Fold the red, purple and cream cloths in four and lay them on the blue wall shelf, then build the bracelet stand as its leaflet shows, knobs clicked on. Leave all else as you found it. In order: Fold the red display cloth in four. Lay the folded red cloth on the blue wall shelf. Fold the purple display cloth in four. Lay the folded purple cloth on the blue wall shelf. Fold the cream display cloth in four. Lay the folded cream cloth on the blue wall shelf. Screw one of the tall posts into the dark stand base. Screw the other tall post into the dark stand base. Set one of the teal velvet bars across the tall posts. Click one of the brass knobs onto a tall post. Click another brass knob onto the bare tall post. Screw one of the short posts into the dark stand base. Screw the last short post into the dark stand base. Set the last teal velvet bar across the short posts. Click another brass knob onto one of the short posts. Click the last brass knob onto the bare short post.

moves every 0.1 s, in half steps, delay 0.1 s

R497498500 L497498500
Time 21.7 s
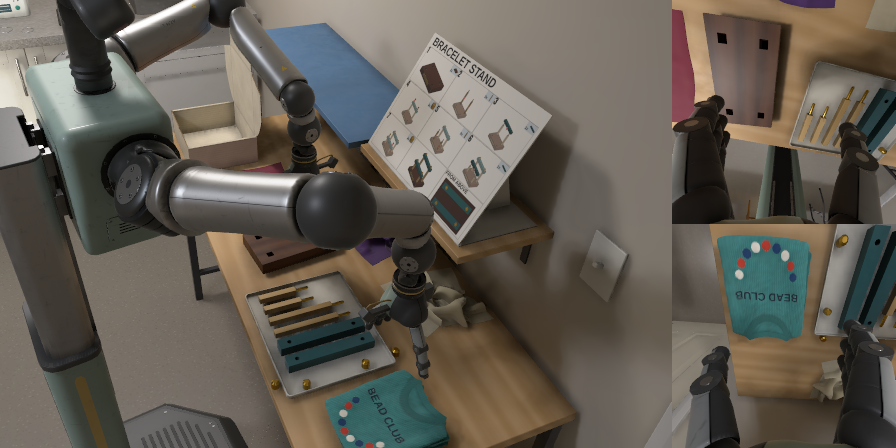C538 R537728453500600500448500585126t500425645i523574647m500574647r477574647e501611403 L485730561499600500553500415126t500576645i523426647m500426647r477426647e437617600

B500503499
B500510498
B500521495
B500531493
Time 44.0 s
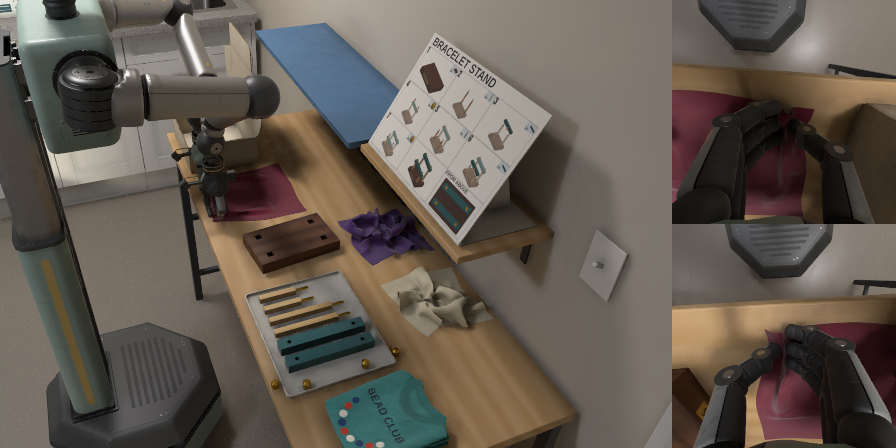C538 R420772612500600500460500592004t500488645i523510646m500510647r477509647e459656566 L406772650500600500461500592006t500512646i523489647m500488647r477489647e384657706

Rt500502500i500495500m500494500r500494500 Lt500493500i500506500m500506500r500506500
Rt500502499i500494500m500497499r500494500 Lt500493499i500506499m500507499r500506499
Ri500493499 Lt500498499i500507499m500502499r500506499
Rt500505498i500498499m500496498r500499499 Li500507499
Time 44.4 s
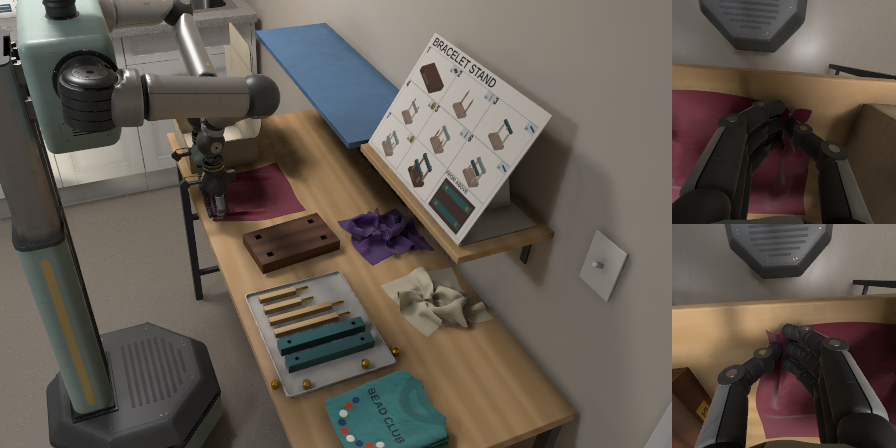C538 R420772612499600500460499592002t500489647i523506647m500509648r477503647e459656566 L406771650500600500460500592001t500509647i523493647m500491648r477495647e384657706

Rt500511496i500497498m500492498r500496498 Lt500492497i500502499m500506498r500503499
Rt500517492i500494496m500489496r500493496 Lt500486494i500504497m500509497r500505497
Rt500520490i500493496m500487495r500491496 Lt500481491i500507496m500512496r500508496
Rr500493496 Lt500480490m500513495r500509496
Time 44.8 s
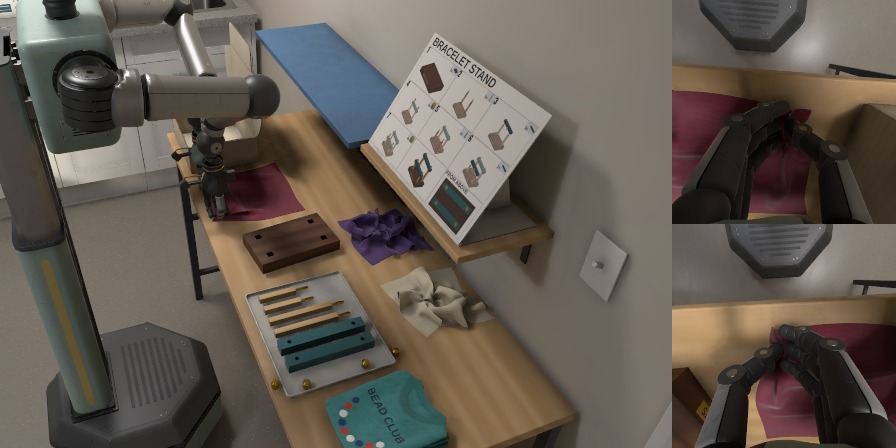C538 R420772612500600500460499592000t500491646i523502645m500508648r477500646e459656566 L406772650500600500461500592000t500508646i523498646m500490648r477496647e384657706

Rt500517491
Lr500506497
Ri500499500
hold
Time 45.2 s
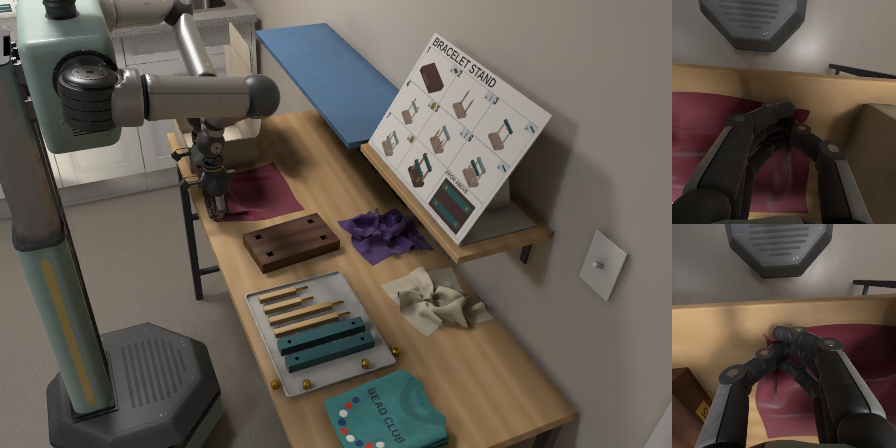C538 R420772612500600500460499592000t500492645i523498643m500508648r477498645e459656566 L406772650500600500461500592000t500507646i523502643m500489647r477500646e384657706

R500500494 L499500499
R500494494 L499496499
R501486496 L500486497
R501478496 L500476497
R503466494 L500468497
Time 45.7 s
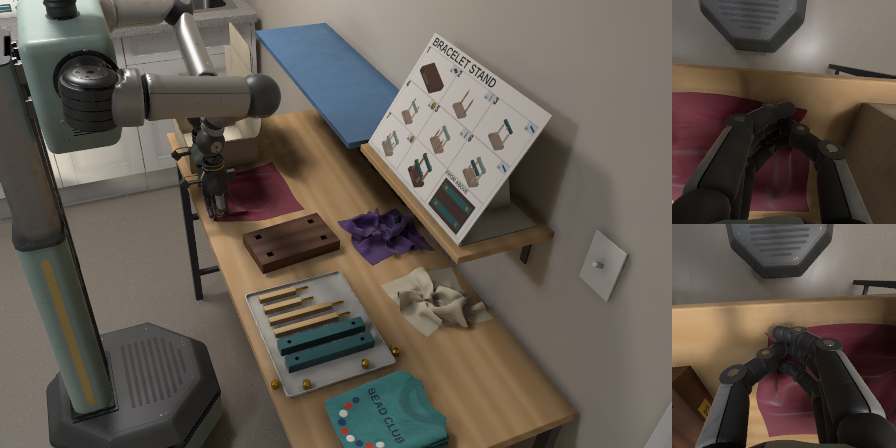C538 R420771612500600500460500592000t500493645i523497643m500509648r477498645e459655566 L406770650500600500461500592000t500505645i523503643m500487649r477500645e384657706

R503460494e507468496 L500462497
R504458496e506466497 L501458496
R504458496e504470496 L504458496
R504458496 L504458496
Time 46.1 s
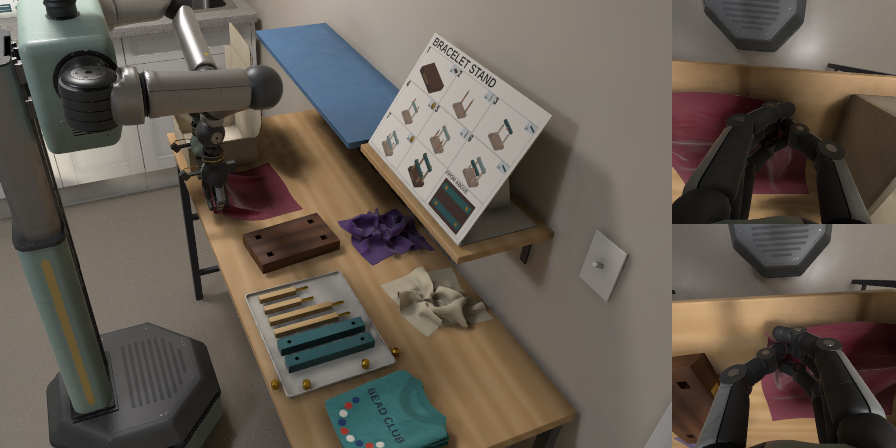C538 R421763611500600500460500592000t500493645i523497643m500509648r477498645e461649565 L407763649500600500461500592000t500504645i523503643m500487649r477501645e384652707

R505458494 L504458496
R505458494 L504458496
R507458496 L504458496
R505458494 L506458497
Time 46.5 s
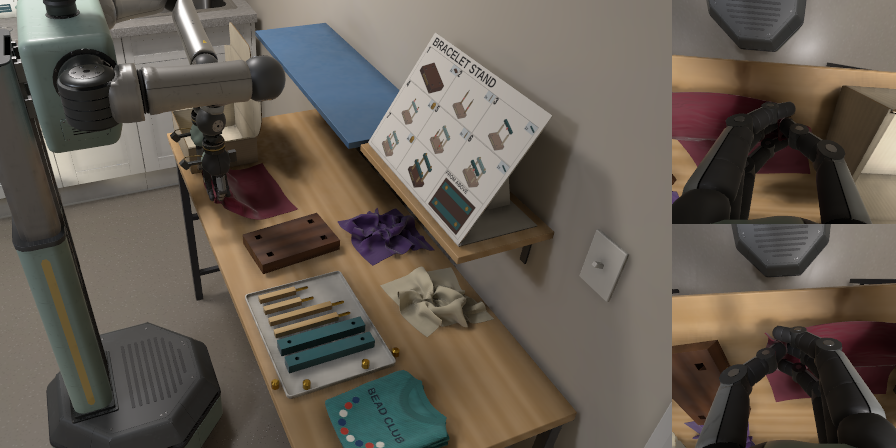C538 R422754611500600500460499592000t500493645i523497643m500509648r477498645e462642562 L408754649500600500461500592000t500504645i523503643m500487649r477501645e384646707

R505458494 L506460497e504470498
R505464494 L506464497
R507472496 L503470497
R503482497 L503480497
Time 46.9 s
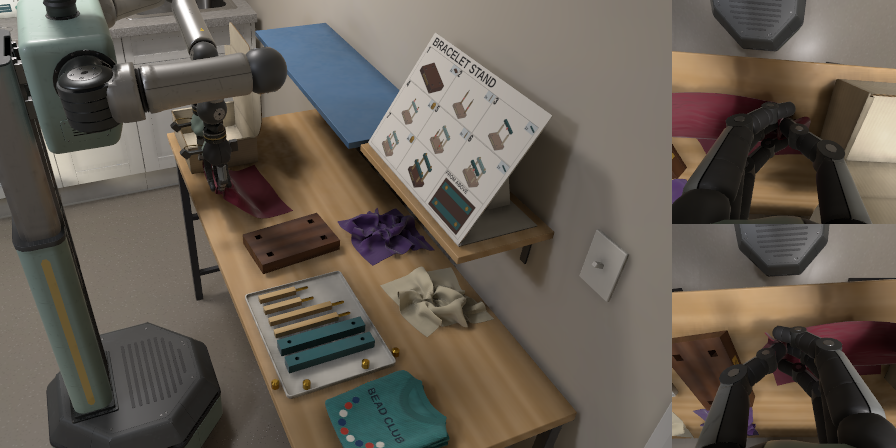C538 R424745610500600500460499592000t500493645i523497643m500509648r477498645e463637560 L409746648500600500461500592000t500503645i523503643m500486649r477501645e384640708

R500490497e496486504 L500488497
R500494497e497488503 L499494499t500486492
Re499498501
Rr500496498
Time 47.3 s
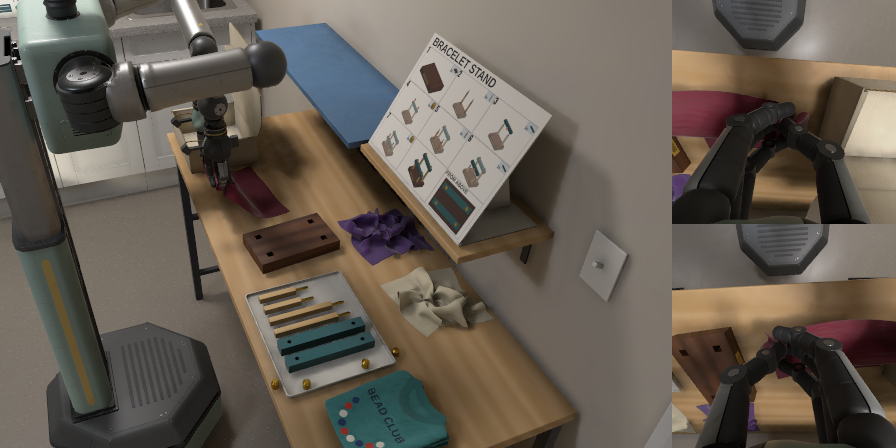C538 R424743610500600500460500592000t500493645i523497643m500509648r477498645e463634559 L410743648500600500460500592000t500503644i523503643m500486649r477502644e384639708

hold
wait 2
R497496497 L498496496
R497492494 L497492494
R496486493 L497486492
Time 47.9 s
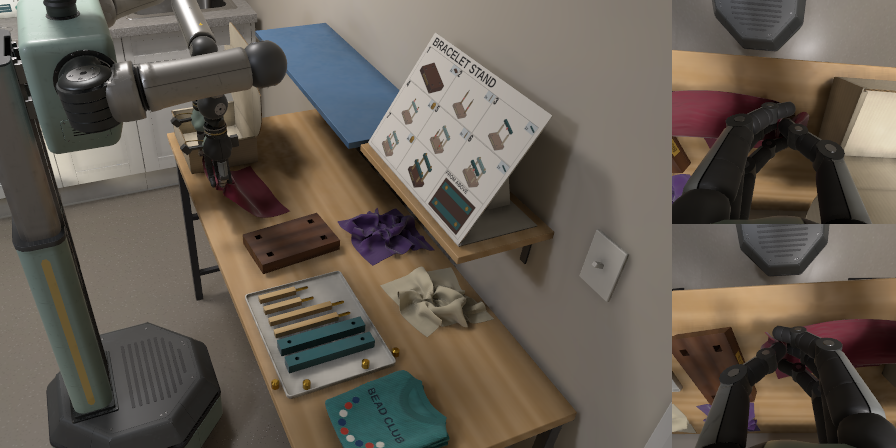C538 R424742610500600500460500592000t500493645i523497643m500509648r477498645e463634559 L410742648500600500460500592000t500503644i523503643m500486649r477502644e384639708

R494482492 L495480487
R494476489 L494474483
R493470487 L492470482
R492466485 L491468480
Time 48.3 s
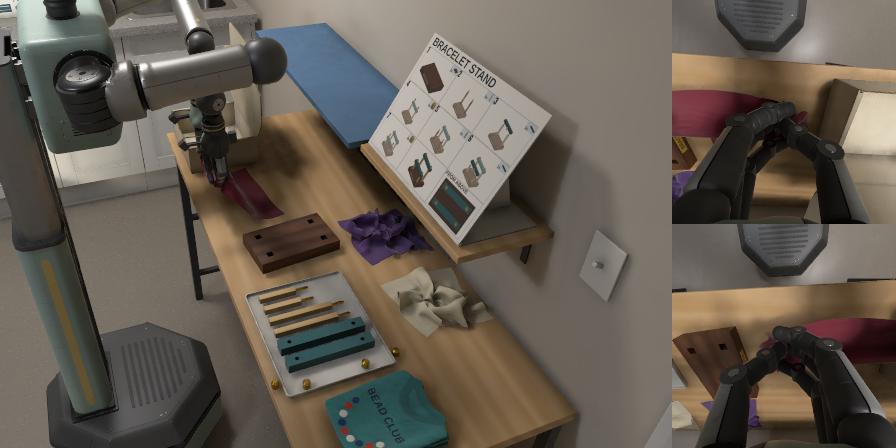C538 R423738609500600500460499592000t500493645i523497643m500509648r477497644e463631558 L409738646500600500461500592000t500503644i523503643m500486649r477503644e385636707

R493468487499502499500 L492468482
R493472490 L494472483e510474490
R494478492 L494478486e511466488
R496486493t500515492 L495484490e508472488
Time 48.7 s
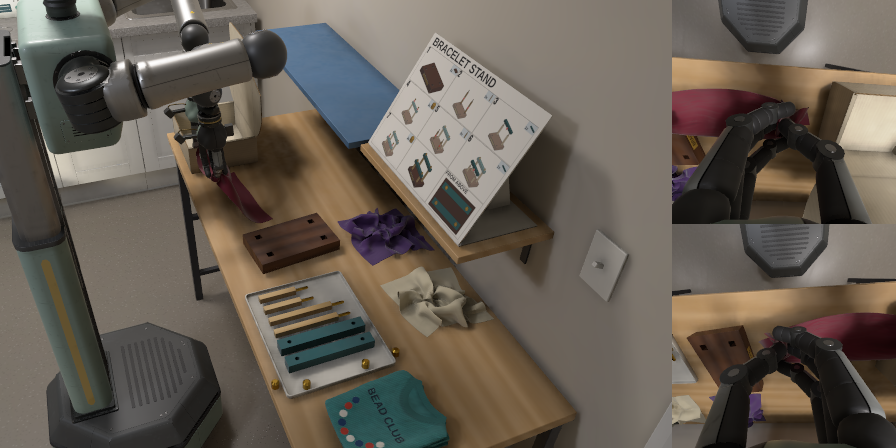C538 R422732607500600500461500592000t500494645i523497643m500510648r477495643e463627556 L408732642500600500460500592000t500503644i523503643m500486649r477504643e387632705

R497492494 L498490493e503480497
R498496496 L498496496e501490499
hold
hold
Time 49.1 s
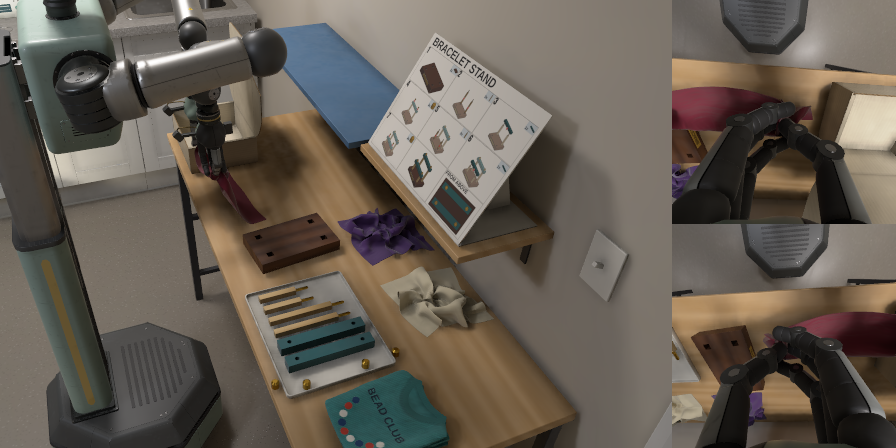C538 R422730606500600500461500592000t500494644i523497643m500510648r477494643e463625556 L407730642500600500460500592000t500503644i523503643m500486649r477504643e388627704

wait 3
R497494497 L497494497
R497484497e500486497 L497484497e500486500
R499470499e501472496 L500470497e499472501
R499456499e501462496 L500456497e496462502
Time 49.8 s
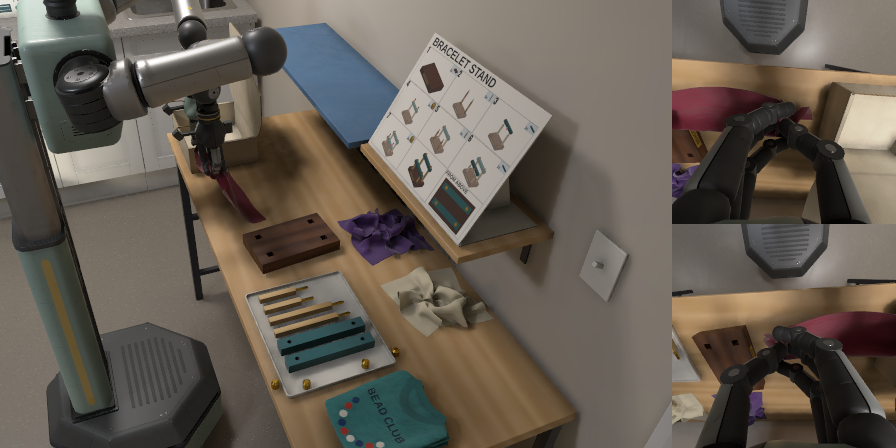C538 R422729606500600500461500592000t500494644i523497643m500510648r477494643e463624556 L407729642500600500460500592000t500503644i523503643m500486649r477504643e388626704

R498460496e501464496 L497458497e497464503
R497464497e503468497 L497464497e499466501
R499468499e501470499 L499468499e500470500
R499468499e501470499 L501466499e499470501
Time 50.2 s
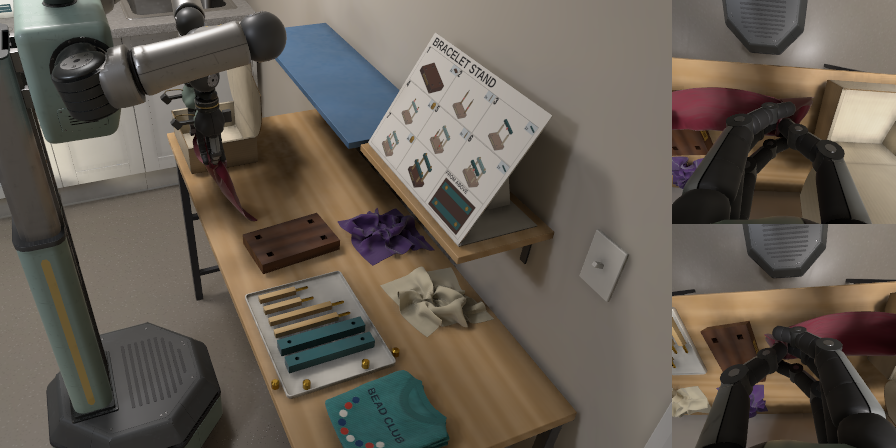C538 R422720606500600500461500592000t500494644i523497643m500510648r477494643e463616555 L407720641500600500460500592000t500503644i523503643m500486649r477504643e388618704

R499470499e501472499 L500470497e501470501
R497470497e501470499 L499470499e501470501
R499466499e501466499 L497466497e501466501
R497462497e501464499 L497462497e499466501
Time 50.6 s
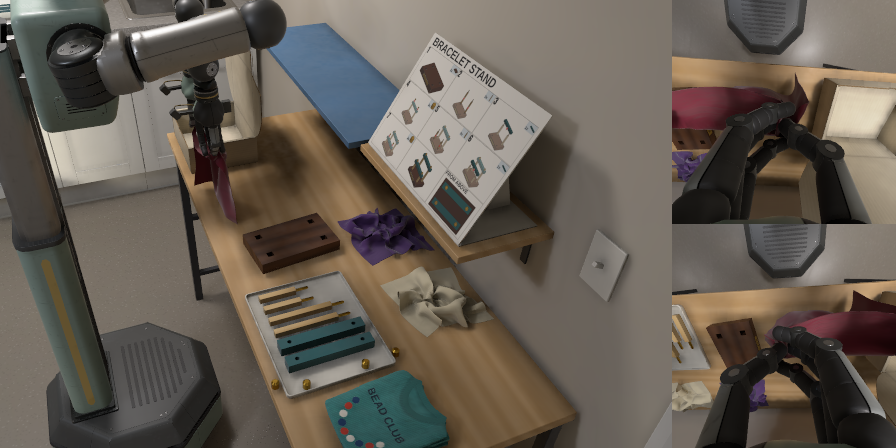C538 R422714606500600500461500592000t500494644i523497643m500510648r477494643e463609555 L407714642500600500460500592000t500502644i523503643m500486649r477504643e388611704

R497462497e503466497 L497462497e499466501
R500464497e503468497 L500464497e499466501
R500468497e501468499 L500466497e500468500
R499474499e501472501 L500474497e503474500
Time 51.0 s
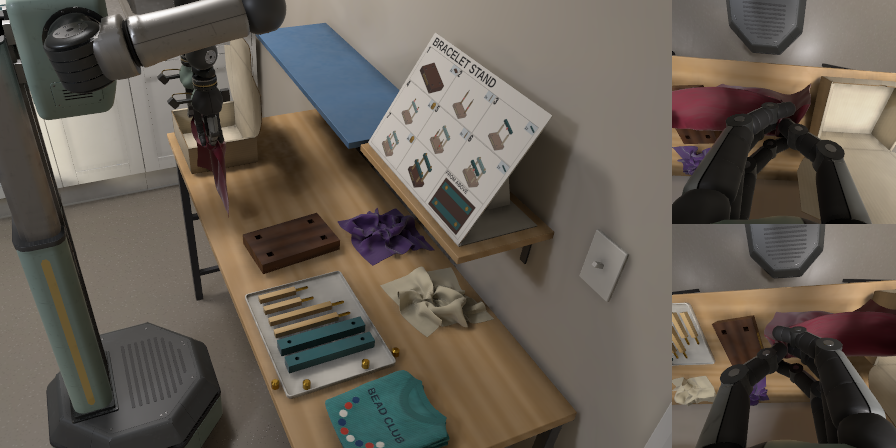C538 R422706606500600500461500592000t500494644i523497643m500510648r477494643e463602555 L407706642500600500460500592000t500502644i523503643m500486649r477504643e388603704

Re501484501 Le504486501
hold
hold
hold
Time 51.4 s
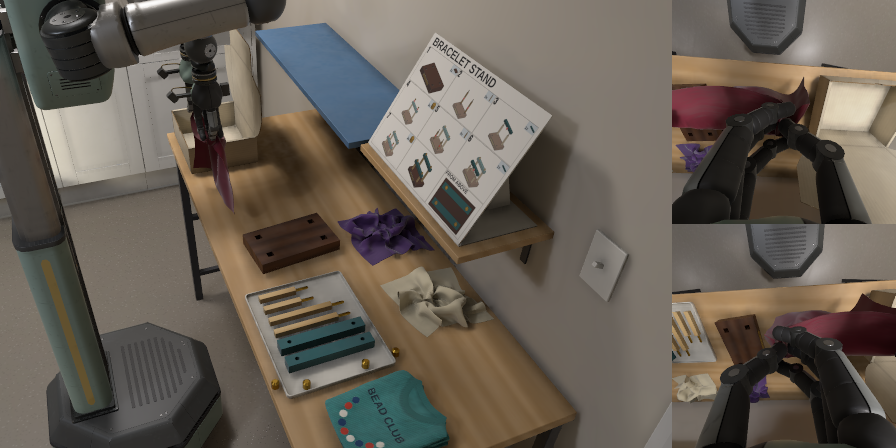C538 R422703606500600500461500592000t500494644i523497643m500510648r477494643e463598556 L407703642500600500460500592000t500502644i523503643m500486649r477504643e388600703

L497496497
hold
hold
hold
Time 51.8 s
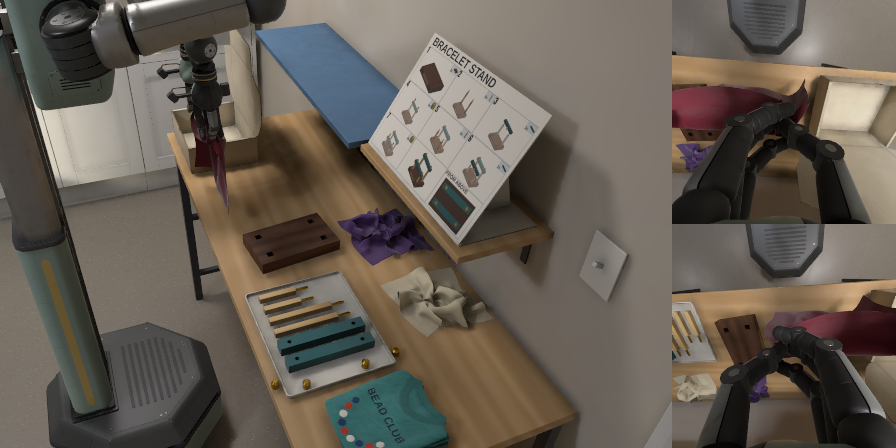C538 R422703606500600500461500592000t500494644i523497643m500510648r477494643e463598556 L407703642500600500460500592000t500502644i523503643m500486649r477504643e388600704

hold
hold
hold
hold
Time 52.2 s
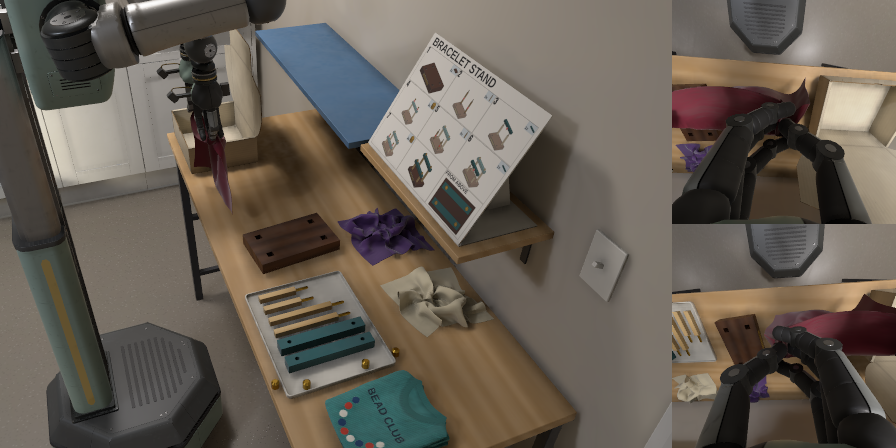C538 R422703606500600500461500592000t500494644i523497643m500510648r477494643e463598556 L407703642500600500460500592000t500502644i523503643m500486649r477504643e388600704

hold
hold
hold
hold
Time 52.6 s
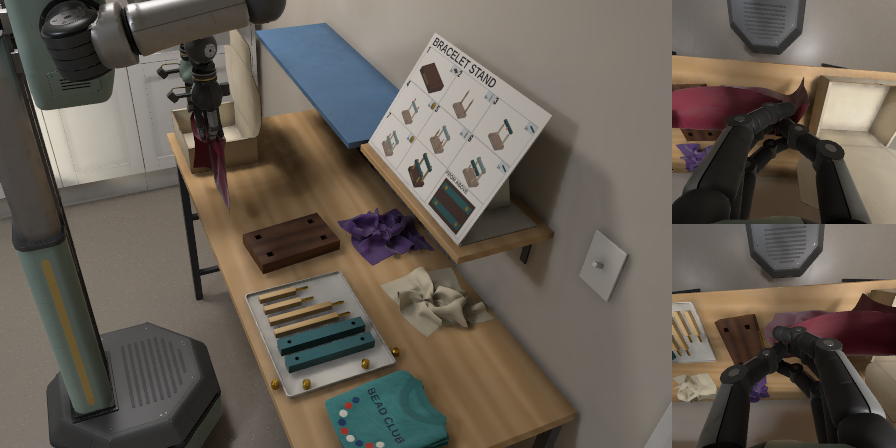C538 R422703606500600500461500592000t500494644i523497643m500510648r477494643e463598556 L407703642500600500460500592000t500502644i523503643m500486649r477504643e388600704

hold
hold
hold
R500502497 L501502499
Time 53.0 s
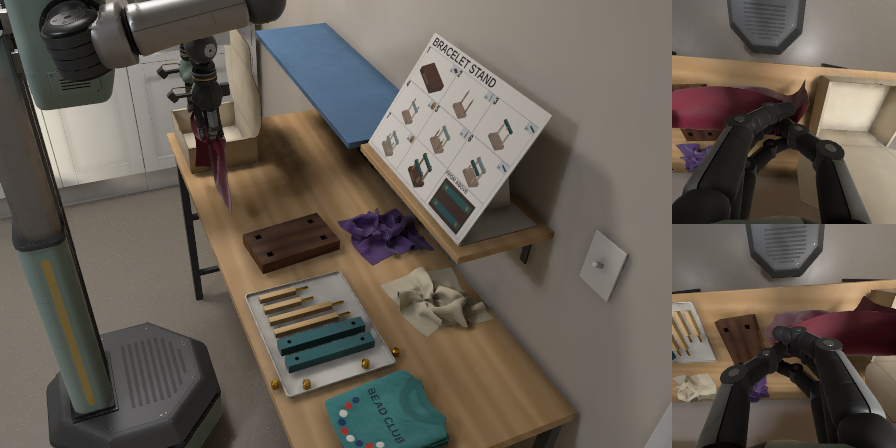C538 R422703606500600500461500592000t500494644i523497643m500510648r477494643e463598556 L407703642500600500460500592000t500502644i523503643m500486649r477504643e388600704

R501506499 L503506500
R507512501 L504512501
R511520502 L510518504
R514528505 L517526505
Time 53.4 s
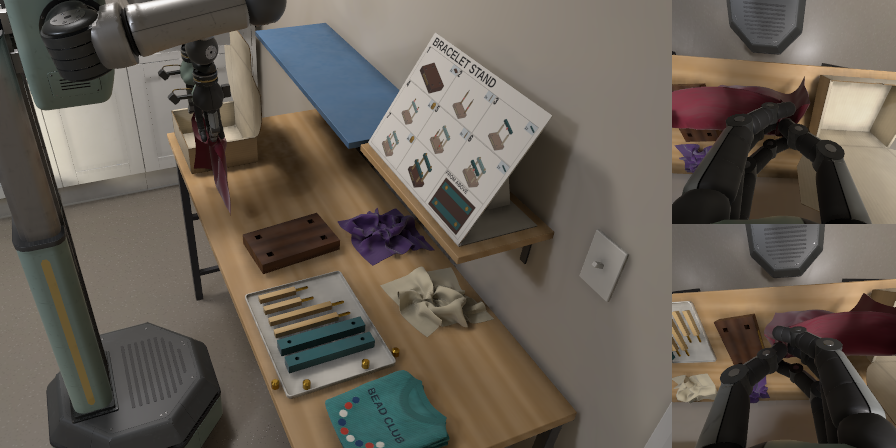C538 R423704606500600500461500592000t500494644i523497643m500510648r477494643e464599556 L408704642500600500461500592000t500502644i523503643m500486649r477504643e388601704

R519532507 L520530505
R524530509 L523530508
R526528511 L526530511
R527526509 L527528509
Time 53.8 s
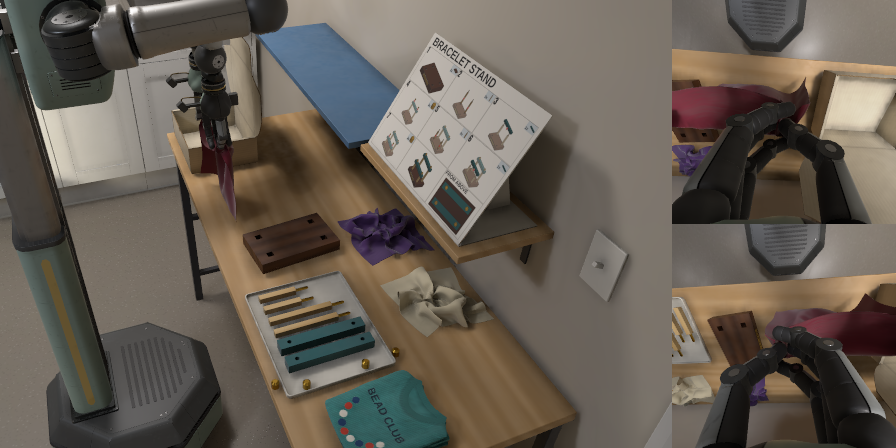C538 R427711608500600500461500592000t500494644i523497643m500510648r477494643e464604556 L413711644499600500461500592000t500502644i523503643m500486649r477504643e390605703

R529526510 L529526510
R530526512 L530524512e508510494
R530524512 L533524512e510510493
R530524512 L530524512e508512494
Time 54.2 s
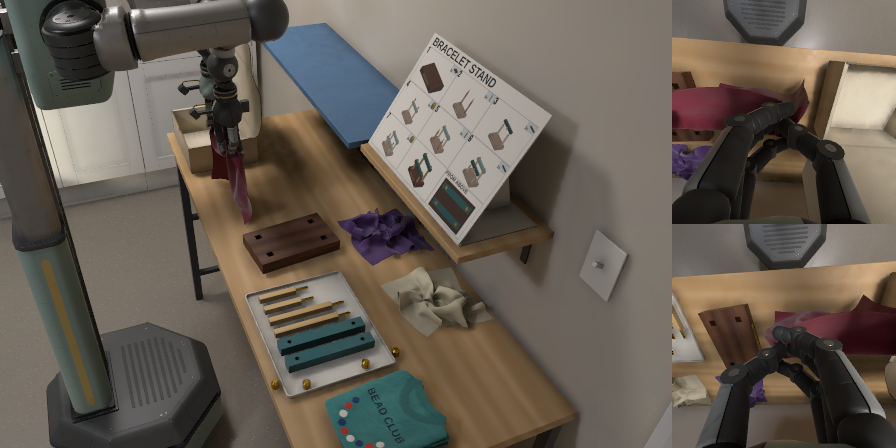C538 R434717611500600499461500592000t500494644i523497643m500510648r477494643e465607556 L419717647499600500460500592000t500502644i523503643m500486649r477504643e391609703

R530526512 L530526512
R530524512 L530524512
R529526510 L529526510
R529526510 L527526509
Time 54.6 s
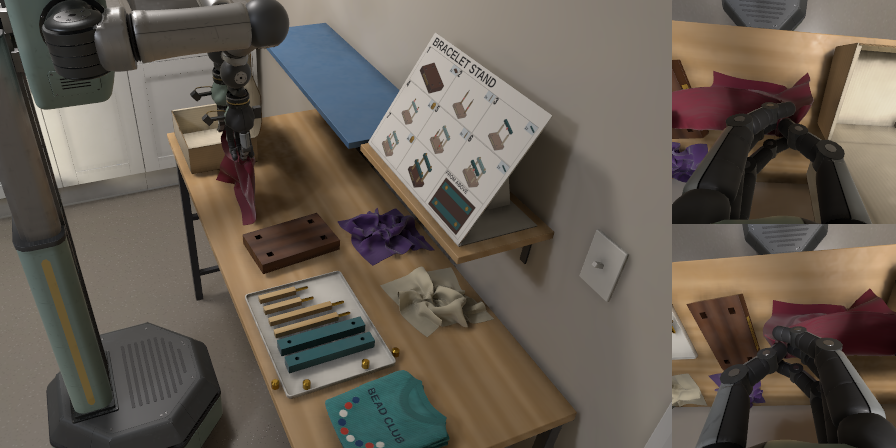C538 R441723614500600499461501592000t500494644i523497643m500510648r477494643e464611557 L426723650499600500460500592000t500502644i523503643m500486649r477504643e393612701

R529526510 L529526510
R529526510e495512511 L529526510
R529526510 L529526510
R530524512 L530526512
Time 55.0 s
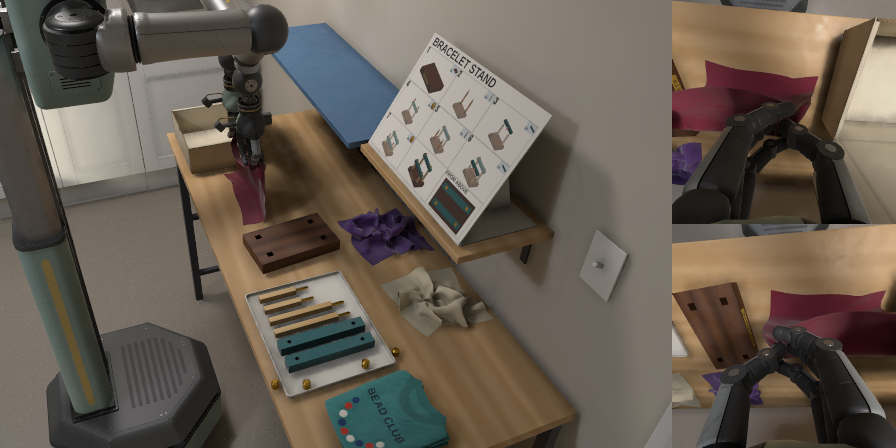C538 R447730617500600499461501592000t500494644i523497643m500510648r477494643e464614559 L433729653499600500461500592000t500502644i523503643m500486649r477504643e395616699

R527526512 L529528510
R527526512 L529526510
R529526510 L527526509
R530526512 L529526510
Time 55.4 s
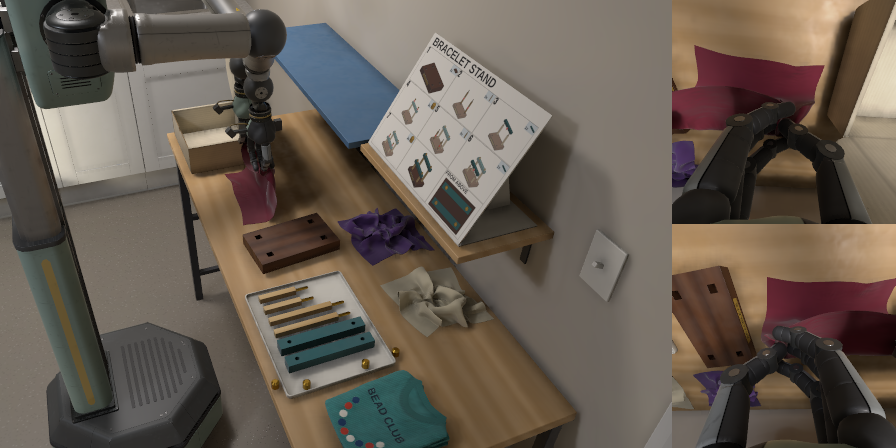C538 R454736620500600500461501592000t500494644i523497643m500510648r477494643e463618561 L440735656499600500460500592000t500502644i523503643m500486649r477504643e397619697

R527526512501498501500 L529526510
R529526510 L529526510
R529526510501500499500 L529526510e518516478
R524522509 L523524508e518514478
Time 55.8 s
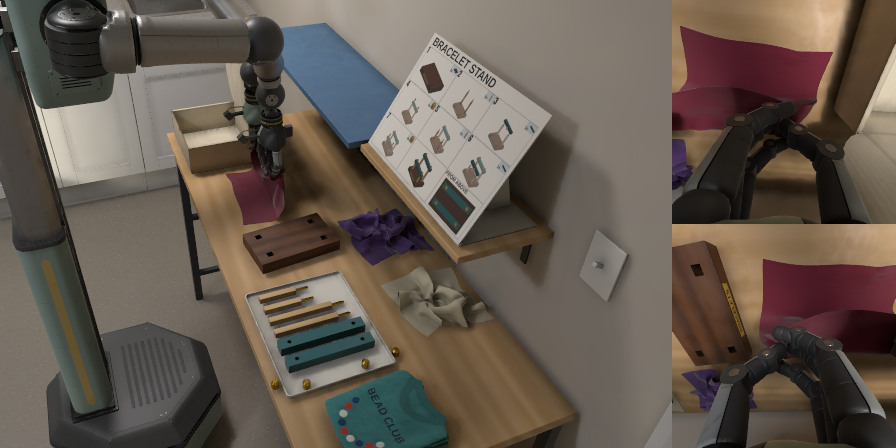C538 R461742623499600500460500592000t500494644i523497643m500510648r477494643e461623564 L446742658500600500460500592000t500502644i523503643m500486649r477504643e400624693

R519516507 L517516505
R511508502 L510508504
R504506501 L504506501
hold
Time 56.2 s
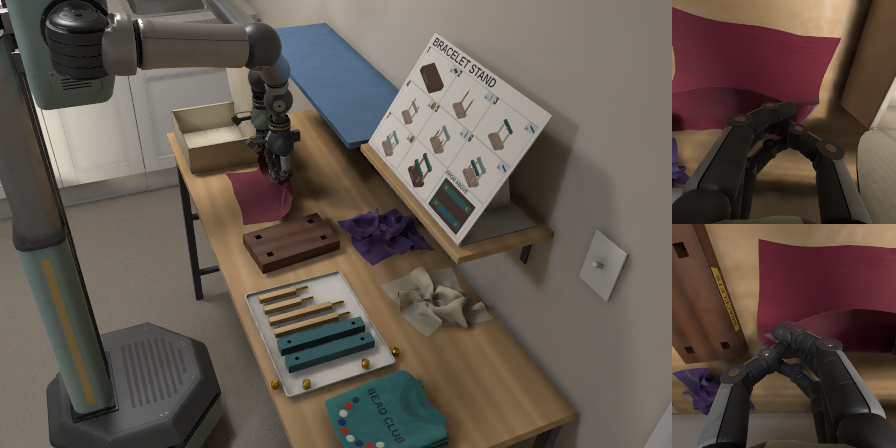C538 R465746624500600500460500592000t500494644i523497643m500510648r477494643e459627566 L451746660500600500461500592000t500502644i523503643m500486649r477504643e402626690

hold
hold
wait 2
R496498496
R493500496 L494500497
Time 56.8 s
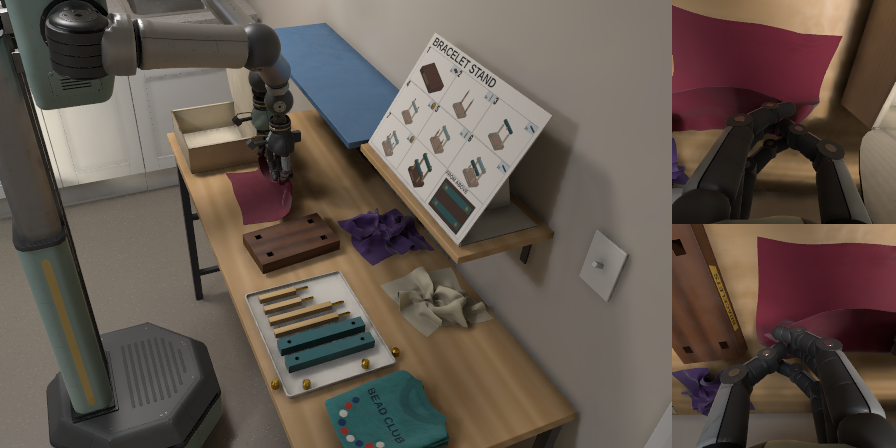C538 R465747625500600500460500592000t500494644i523497643m500510648r477494643e459627566 L451746660500600500461500592000t500502644i523503643m500486649r477504643e403626690

R487504496 L489504498
R480508495500502500500e496504504 L484506496
R473512494e495506509 L479510496
R469514492 L474514495500502500500
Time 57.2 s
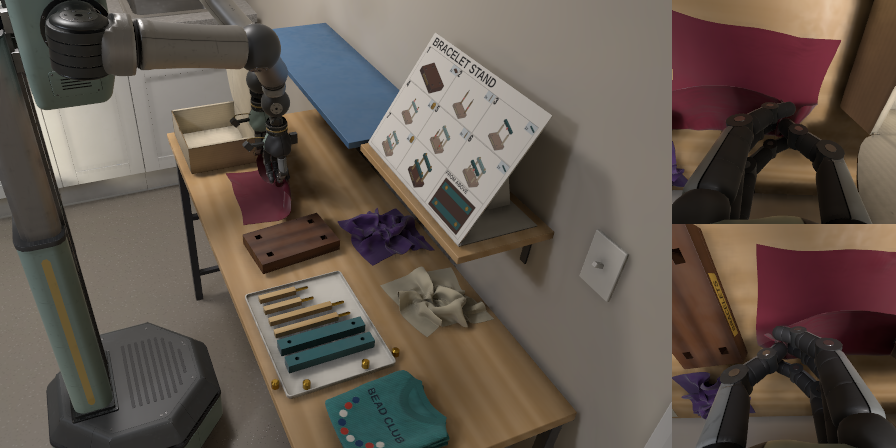C538 R463748624500600500461500592000t500494644i523497643m500510648r477494643e459627566 L449748660500600500460500592000t500502644i523503643m500486649r477504643e402627691

R467516491500502500500 L473516494
R469518490 L473516494500502500500
R469518492e496526496 L474516495
R469518492e497534492 L472516495500502500500e486520509
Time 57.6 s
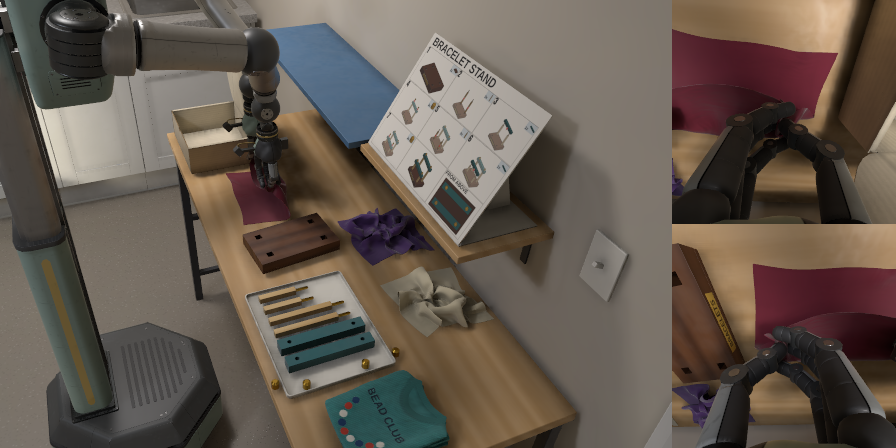C538 R456752623500600500462500592000t500494644i523497643m500510648r477494643e458630566 L443751659500600500462500592000t500502644i523503643m500486649r477504643e400629692

R469518492500502500500 L472518495e482530510
R470518494 L472518495500502500500
R469518495 L472518495
R470522494501502501500 L473520494
